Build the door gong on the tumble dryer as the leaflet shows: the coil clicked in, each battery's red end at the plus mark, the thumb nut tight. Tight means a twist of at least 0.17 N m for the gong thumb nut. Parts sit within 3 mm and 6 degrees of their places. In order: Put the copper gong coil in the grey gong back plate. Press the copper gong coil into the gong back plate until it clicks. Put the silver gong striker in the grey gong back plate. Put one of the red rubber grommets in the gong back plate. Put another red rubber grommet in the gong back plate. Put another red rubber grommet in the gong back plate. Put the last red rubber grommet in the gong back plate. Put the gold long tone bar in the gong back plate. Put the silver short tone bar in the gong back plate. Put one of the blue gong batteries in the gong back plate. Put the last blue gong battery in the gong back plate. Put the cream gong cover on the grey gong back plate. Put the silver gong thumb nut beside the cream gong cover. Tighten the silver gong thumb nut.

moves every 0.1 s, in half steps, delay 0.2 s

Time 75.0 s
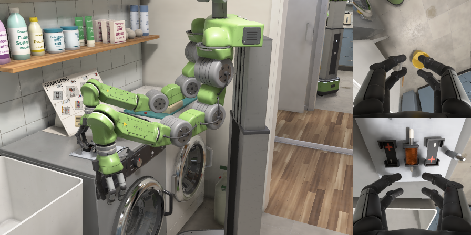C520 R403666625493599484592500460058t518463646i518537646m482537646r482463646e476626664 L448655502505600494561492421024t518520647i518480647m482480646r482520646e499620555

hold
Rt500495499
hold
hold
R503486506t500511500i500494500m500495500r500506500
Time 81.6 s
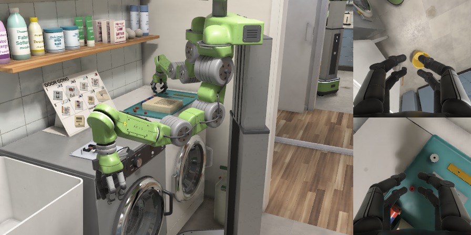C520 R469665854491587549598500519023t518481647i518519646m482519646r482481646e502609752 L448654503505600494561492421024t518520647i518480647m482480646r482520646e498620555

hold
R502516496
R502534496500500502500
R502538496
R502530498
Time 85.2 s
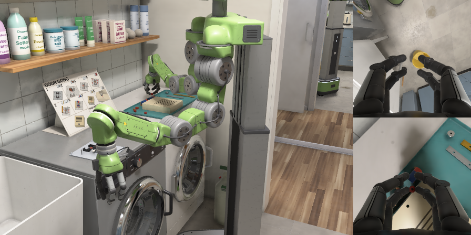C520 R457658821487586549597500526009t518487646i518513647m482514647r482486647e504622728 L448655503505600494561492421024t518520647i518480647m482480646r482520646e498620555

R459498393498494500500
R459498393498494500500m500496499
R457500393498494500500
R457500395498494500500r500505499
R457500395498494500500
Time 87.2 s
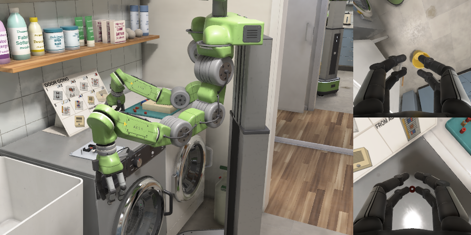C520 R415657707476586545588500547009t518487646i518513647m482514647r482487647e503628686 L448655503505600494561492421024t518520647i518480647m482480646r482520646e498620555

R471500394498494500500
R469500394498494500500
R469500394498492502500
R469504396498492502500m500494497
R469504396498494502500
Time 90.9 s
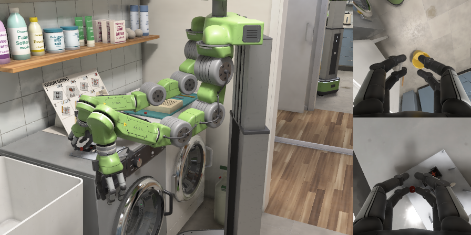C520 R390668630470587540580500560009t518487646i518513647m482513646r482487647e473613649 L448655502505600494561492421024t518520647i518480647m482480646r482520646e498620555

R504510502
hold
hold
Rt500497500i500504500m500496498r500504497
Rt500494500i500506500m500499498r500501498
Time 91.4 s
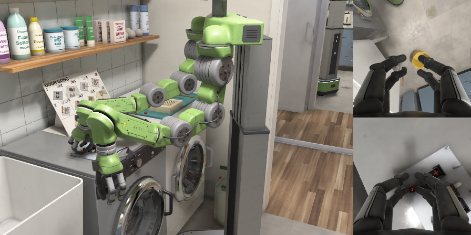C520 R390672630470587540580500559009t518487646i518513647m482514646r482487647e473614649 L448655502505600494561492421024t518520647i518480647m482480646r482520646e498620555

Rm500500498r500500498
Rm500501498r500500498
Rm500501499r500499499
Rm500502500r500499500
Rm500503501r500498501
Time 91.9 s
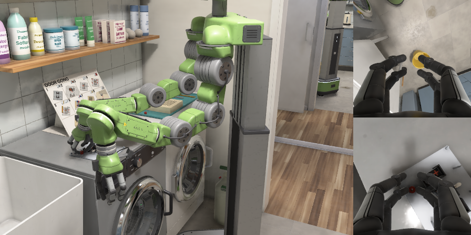C520 R390672630470587540580500560021t518481646i518518647m482515645r482485645e473614649 L448655502505600494561492421024t518520647i518480647m482480646r482520646e498620555

Rm500503502r500498502
Rr500497502
Rr500498501
R502496502
R502482502
R502464502
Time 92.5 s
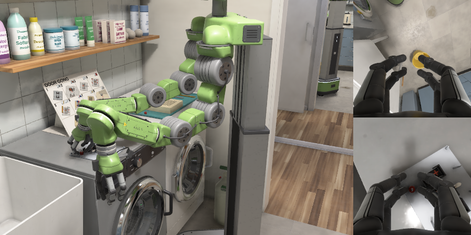C520 R390672630470587540580500560021t518481646i518518647m482518646r482482647e473614649 L448655502505600494561492421024t518520647i518480647m482480646r482520646e498620555

R502458502
R504462502
R504476504
R502490502
hold
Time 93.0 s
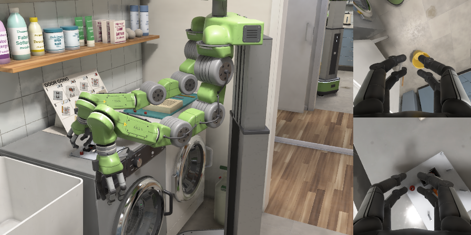C520 R390664630470587540580500560021t518481646i518518647m482518647r482482647e473612649 L448655502505600494561492421024t518520647i518480647m482480646r482520646e498620555

hold
hold
hold
R508498519t500499500i500501500m500501500r500499500
R512496538
R519496564500502500500
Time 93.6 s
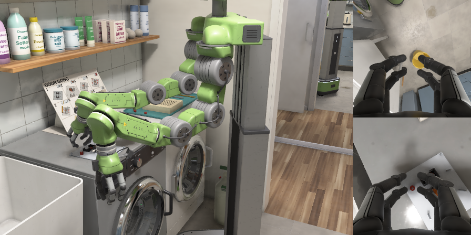C520 R390663630470587540580500560021t518481646i518518647m482518647r482482647e473611649 L448655502505600494561492421024t518520647i518480647m482480646r482520646e498620555

R525494585500504500500
R531494600500506500500
R533492606500506500500
R533494608500506498500
R531496608502506498500
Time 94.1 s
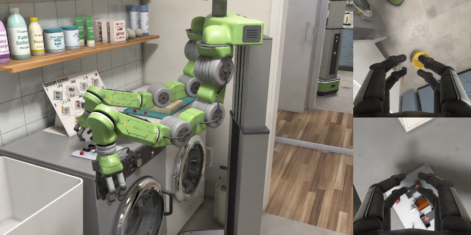C520 R395662645470587540581501558023t518480646i518519647m482519647r482481647e481619660 L448655502505600494561492421024t518520647i518480647m482480646r482520646e498620555

R531498608502506498500
R533498608502506500500
R532498610502506500500
R532498610502506498500
R532498610500506498500
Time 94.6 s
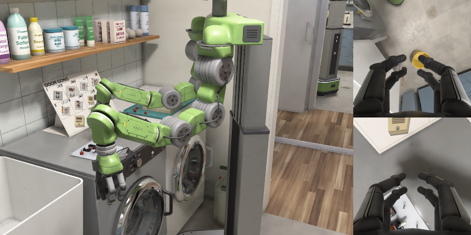C520 R404661676472587541584501554023t518480646i518519647m482519647r482481647e492625675 L448655502505600494561492421024t518520647i518480647m482480646r482520646e498620555

R531500608500506500500
R531502608502506500500
R533502606
R533500606502504500500
R533500608502506500500
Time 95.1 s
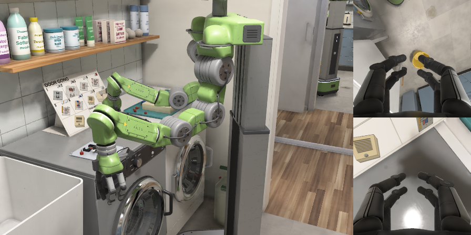C520 R411661702474587542586501551023t518480646i518519647m482519647r482481647e502629685 L448655502505600494561492421024t518520647i518480647m482480646r482520646e498620555

R533502608502506500500
R533504606500506500500
R533504606500506500500
R531504606
R531504606502504500500
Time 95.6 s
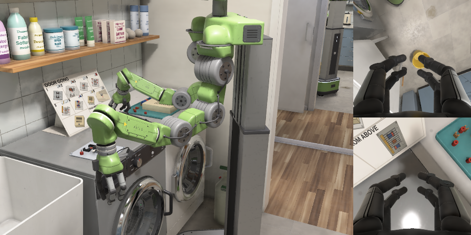C520 R420661733476587543588501547023t518480646i518519647m482519647r482481647e507631691 L448655503505600494561492421024t518520647i518480646m482480646r482520646e498620555

R533506606502506498500
R531506600502506500500
R528506594500504500500
R525506583500504500500
R522504573502504500500
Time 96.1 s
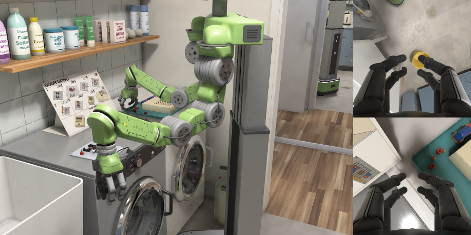C520 R428663761479587545590500543023t518480646i518519647m482519647r482481647e507631698 L448655503505600494561492421024t518520647i518480647m482480646r482520646e498620555

R520504558
R517502548502502500500
R512502536
R507500525
R505498513
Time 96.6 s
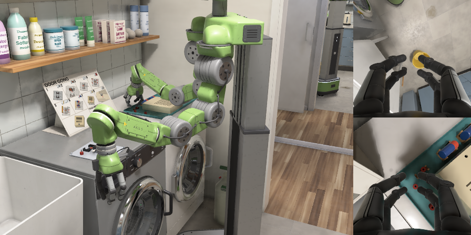C520 R433664778480587545591500541023t518480646i518519647m482519647r482481647e505631705 L448655503505600494561492421024t518520647i518480647m482480646r482520646e498620555

hold
hold
hold
hold
hold
hold
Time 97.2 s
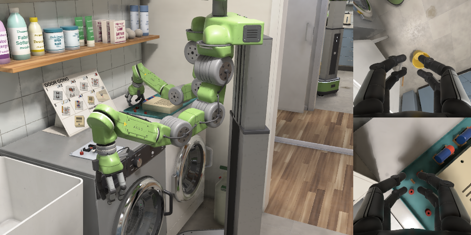C520 R435665783480587546592500540023t518480646i518519647m482519647r482481647e504630706 L448655503505600494561492421024t518520647i518480647m482480646r482520646e498620555

hold
hold
R500500498
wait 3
R502490496500508500500
R505482494500514502500
R505486492500520502500
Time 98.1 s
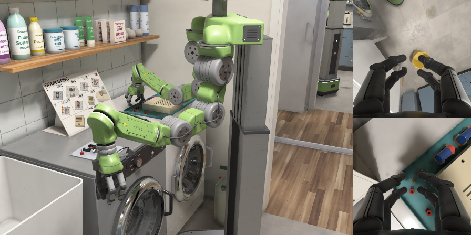C520 R434665782480587546592500540023t518480646i518519647m482519647r482481647e504631706 L448655503505600494561492421024t518520647i518480647m482480646r482520646e498620555

R503498490500526500500
R503508492500522498500
R503514494500516500500
R502510496
hold
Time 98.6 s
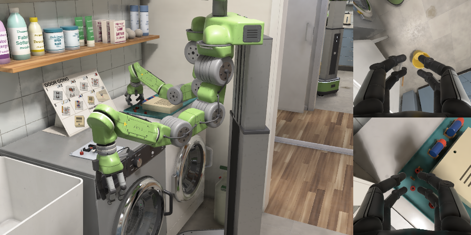C520 R435663780488587549597500523023t518480646i518519647m482519647r482481647e502630705 L448655503505600494561492421024t518520647i518480647m482480646r482520646e498620555

R504500500
hold
hold
hold
hold
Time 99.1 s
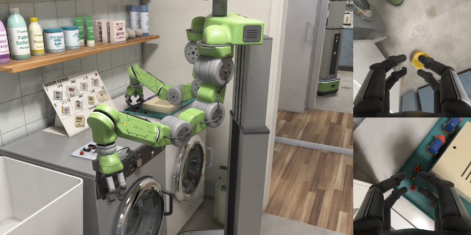C520 R435665780490586549598501519023t518480646i518519647m482519647r482481647e502630705 L448655503505600494561492421024t518520647i518480647m482480646r482520646e498620555

R502518502
R502536504498500498500
R504540502
R502530502
R502518500
hold
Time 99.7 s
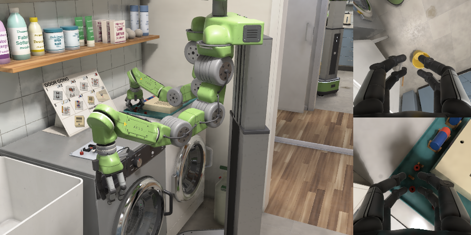C520 R436671780491587548598499519023t518480646i518519647m482519647r482481647e502632705 L448655503505600494561492421024t518520647i518480646m482480646r482520646e498620555

hold
hold
R502502500t500502500i500497500m500498500r500502500
Rt500505500i500495500m500495500r500505500
R502500500i500495500
Rt500504500i500496500m500495500r500505500
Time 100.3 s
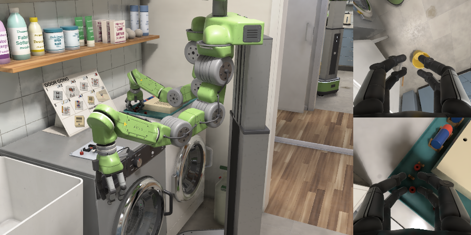C520 R435673780490587549598500519022t518481646i518519647m482519646r482481646e502632705 L448655503505600494561492421024t518520647i518480647m482480646r482520646e498620555

Ri500496499m500497499r500503499
Rt500505498i500491497m500492497r500509497
Rt500509497i500486495m500487495r500514495
Rt500509496i500486494m500486494r500515494
Ri500491496m500487495
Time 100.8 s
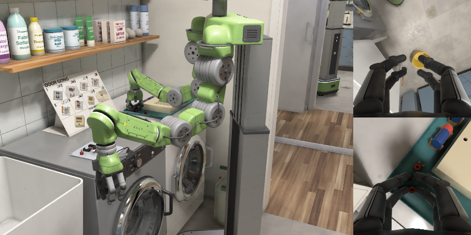C520 R435673780491587548598500519009t518487646i518512646m482514646r482485646e502632705 L448655503505600494561492421024t518520647i518480647m482480646r482520646e498620555

Rt500495502i500509503m500501501r500500501
Rr500500501
Ri500508503m500501501
Rr500501501
R502498500m500499501
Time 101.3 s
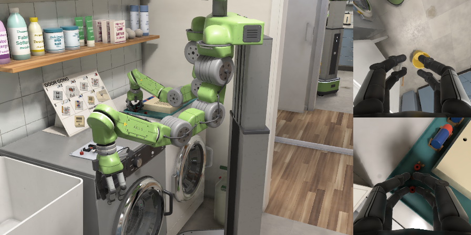C520 R436673780491587548598500519007t518488646i518511646m482514647r482486647e502632705 L448655503505600494561492421024t518520647i518480647m482480646r482520646e498620555

R502484500
R500468500m500497500
R499458490500502500500r500502499
R497458474500504500500m500497499
R489474449500506500500
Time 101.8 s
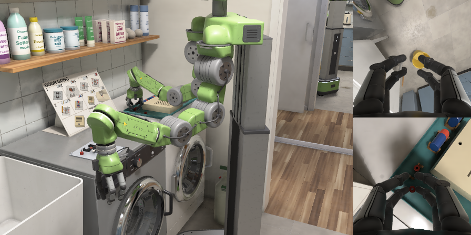C520 R435668780491587548598500519010t518487646i518513646m482514648r482486648e502631705 L448655503505600494561492421024t518520647i518480647m482480646r482520646e498620555

R484490426500508500500m500497498r500503498
R480498409500510500500
R478500401500510500500m500497498
R477500397500510500500
R477500395500510500500r500504499
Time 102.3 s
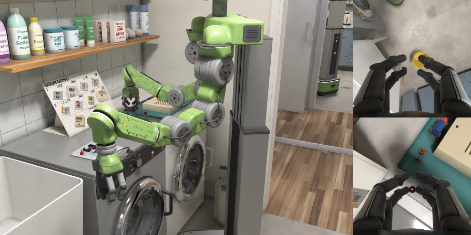C520 R431664762494587549599500513010t518487646i518513646m482514647r482486647e502630700 L448655503505600494561492421024t518520647i518480647m482480646r482520646e498620555

R477500395498510500500m500496499
R475500395498512500500
R475500397498512500500
R475500395498510500500
R477500395500510500500
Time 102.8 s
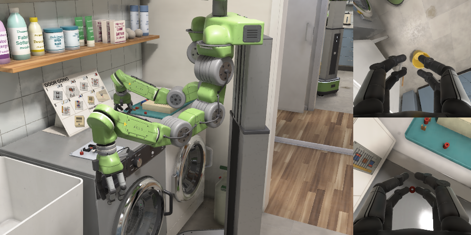C520 R425664734498586550600500503010t518487646i518513646m482514647r482486647e500629692 L448655503505600494561492421024t518520647i518480647m482480646r482520646e498620555

R477498397500510500500
R477498397498512500500r500505498
R477498397498512500500
R477500395498510500500m500495498
R477500397498510500500
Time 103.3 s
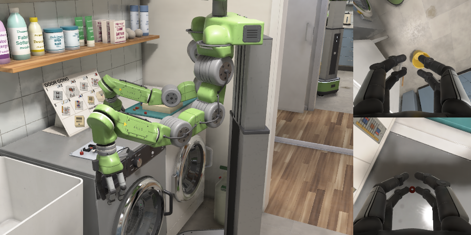C520 R418663705503586551600500493010t518487646i518513646m482514647r482486647e493625684 L448655503505600494561492421024t518520647i518480647m482480646r482520646e498620555

R479498399498510500500
R478498403498510500500
R482498410498508502500
R482498420498508502500
R485498432498508500500r500505498
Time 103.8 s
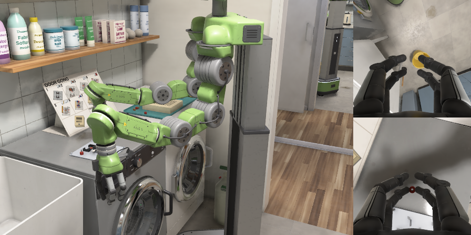C520 R412663678509586550599500483010t518487646i518513646m482513647r482486647e481618672 L448655502505600494561492421024t518520647i518480646m482480646r482520646e498620555

R488498442498506500500
R491498451498504502500
R492500461498504502500r500506499
R495502473
R498504486m500495499
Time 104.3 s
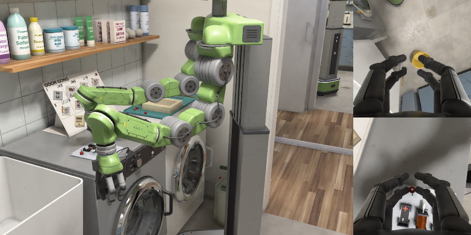C520 R408663661512586550597500477010t518487646i518513646m482513647r482486646e472612662 L448655502505600494561492421024t518520647i518480647m482480646r482520646e498620555

hold
R502500500r500506498
Rm500494498
hold
hold
Rr500506497
